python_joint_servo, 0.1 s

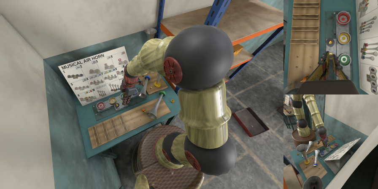R joints -7 -8 37 113 26 40 -109, 424 127 59, -3 28 -96, 99 10 0, 9. Torso joints 99. Camera 37 166 774, 47 -20 -86, -39 -92 0
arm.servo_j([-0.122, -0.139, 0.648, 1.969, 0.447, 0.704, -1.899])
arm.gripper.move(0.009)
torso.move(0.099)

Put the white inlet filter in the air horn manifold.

arm.servo_j([-0.122, -0.140, 0.645, 1.969, 0.445, 0.708, -1.896])
